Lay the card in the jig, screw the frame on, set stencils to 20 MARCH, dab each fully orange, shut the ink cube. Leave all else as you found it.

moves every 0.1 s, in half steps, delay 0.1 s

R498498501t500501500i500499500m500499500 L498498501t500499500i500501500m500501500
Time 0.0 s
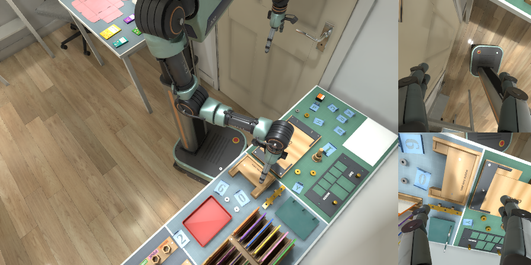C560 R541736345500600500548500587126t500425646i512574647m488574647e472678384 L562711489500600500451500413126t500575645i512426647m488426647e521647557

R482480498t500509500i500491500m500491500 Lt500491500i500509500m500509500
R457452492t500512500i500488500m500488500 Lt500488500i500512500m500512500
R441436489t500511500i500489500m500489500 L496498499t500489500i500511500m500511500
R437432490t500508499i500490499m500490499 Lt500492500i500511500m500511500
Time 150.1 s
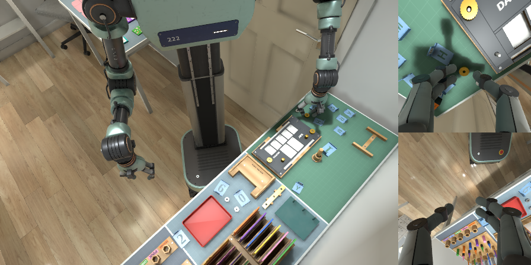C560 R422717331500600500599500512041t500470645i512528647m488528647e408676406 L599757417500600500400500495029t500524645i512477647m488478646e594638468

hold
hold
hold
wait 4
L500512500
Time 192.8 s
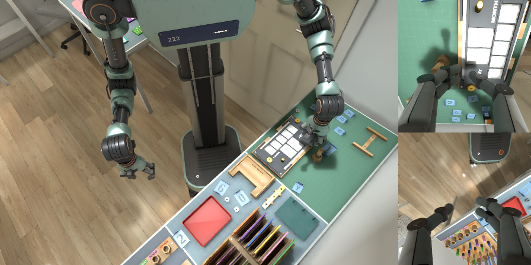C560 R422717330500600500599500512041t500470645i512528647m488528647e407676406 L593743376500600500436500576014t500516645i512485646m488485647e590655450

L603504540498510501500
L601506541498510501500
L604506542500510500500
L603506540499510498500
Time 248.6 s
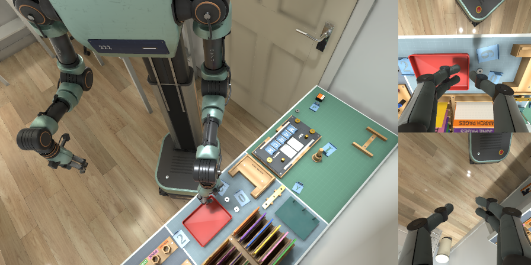C560 R346717344500600500599500483041t500470645i512528647m488528647e355676422 L475744317503600495581501559015t500517645i512484646m488484647e487678398

B505465469
B503478480
B501490490
hold
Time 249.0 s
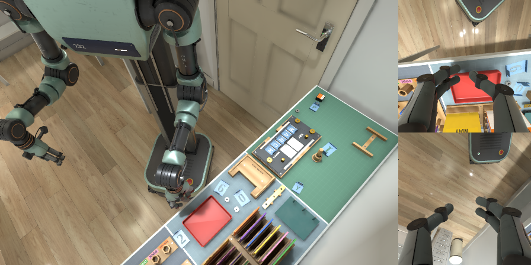C560 R329717351501600500597500477041t500470645i512528647m488528647e344676427 L456744315503600495585501553015t500517645i512484646m488484647e474678395

hold
hold
hold
hold
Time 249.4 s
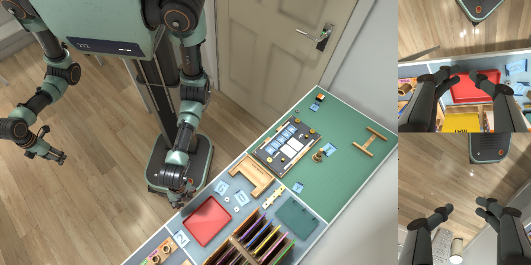C560 R332717351500600500597500477041t500470645i512528647m488528647e344676427 L458744315502600495585501553015t500517645i512484646m488484647e474678395

hold
hold
hold
L495508479502530499500
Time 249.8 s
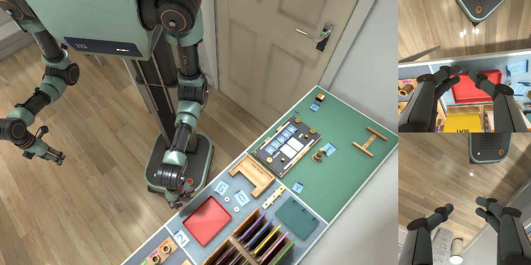C560 R331717351500600500597500477041t500470645i512528647m488528647e344676427 L457744315502600495585501553015t500517645i512484646m488484647e474678395

L484516455504562499500
L475520441504580499500
L474522437504586499500
L474524437504590499500
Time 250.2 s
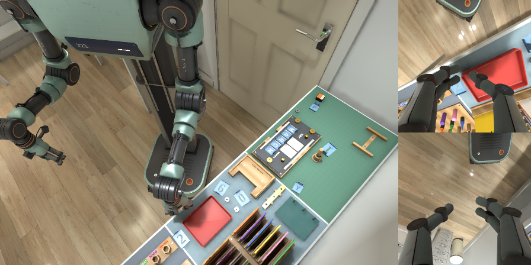C560 R331717350500600500597500477041t500470645i512528647m488528647e344676427 L452749303501600497600499502015t500517645i512484646m488484647e470676381

L476522438502590499500
L480520441502584499500
L480518448502576499500
L482514455501564502500
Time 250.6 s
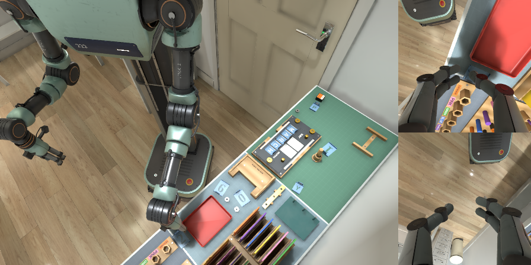C560 R331717351500600500597500477041t500470645i512528647m488528647e344676427 L447754290501600500582499443015t500517645i512484646m488484647e465670363

L487510469501548502500
L495504485500526500500
hold
L501498504500502500500
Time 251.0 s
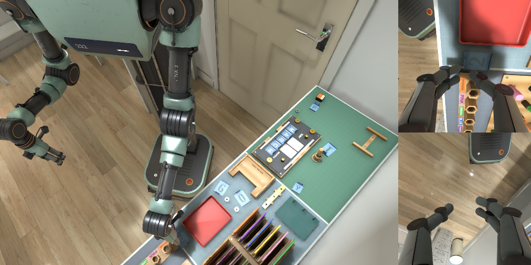C560 R331717351500600500597500477041t500470645i512528647m488528647e344676427 L445756285500600500567500426015t500517645i512484646m488484647e464666356

L501498504
hold
hold
hold
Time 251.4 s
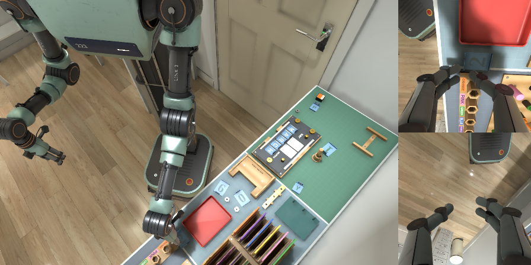C560 R331717351500600500597500477041t500470645i512528647m488528647e344676427 L445756285500600500566500425015t500517645i512484646m488484647e464666356

hold
hold
L510508511
L519518519498502501500
L515522514
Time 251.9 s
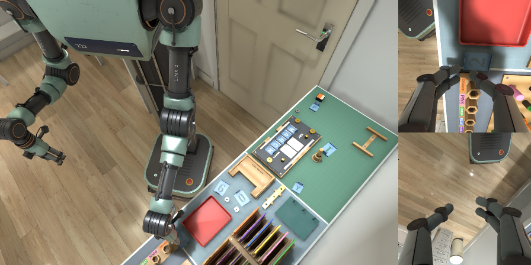C560 R331717351500600500597500477041t500470645i512528647m488528647e344676427 L447757286500600500566500425015t500517645i512484646m488484647e465667358

L506520506500502500500
L501514504
L501504502
hold
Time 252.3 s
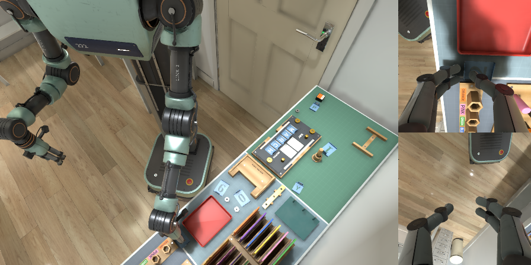C560 R331717351500600500597500477041t500470645i512528647m488528647e344676427 L448761288500600500565500424015t500517645i512484646m488484647e465667357

hold
hold
hold
Lt500496500i500505500m500505500
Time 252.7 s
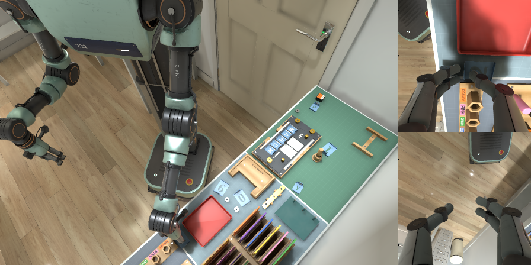C560 R331717351500600500597500477041t500470645i512528647m488528647e344676427 L448761288500600500565500424015t500517645i512484646m488484647e465667357

hold
Lt500496500i500505500m500505500
Lt500496500i500505500m500506500
Lt500496500i500505500m500505500
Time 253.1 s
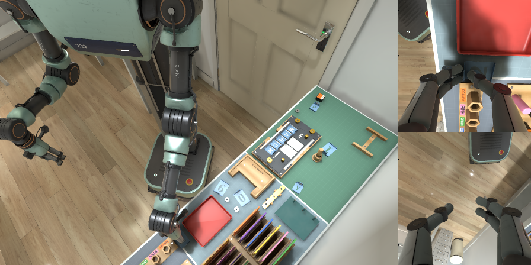C560 R331717351500600500597500477041t500470645i512528647m488528647e344676427 L448761287500600500565500424006t500513645i512489647m488489647e465667357

Lt500496500i500505500m500506500
Lt500496500i500505500
Lt500499500i500501500m500501500
Lt500496498i500503498m500503498
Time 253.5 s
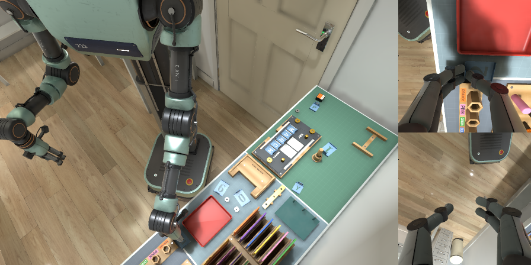C560 R331717351500600500597500477041t500470645i512528647m488528647e344676427 L448761287500600500565500424000t500510646i512493647m488493647e465667357

hold
L501492502t500495498i500504498m500505498
L500480500
L504458505500498500500
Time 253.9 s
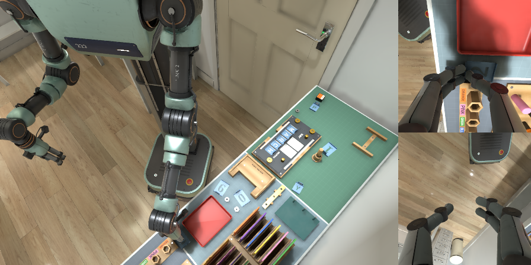C560 R331717351500600500597500477041t500470645i512528647m488528647e344676427 L448760287500600500565500424000t500509645i512493646m488494647e465667358

L512430509500494500500
L528422520500484500500
L558442539500462500500
L586472557500444500500
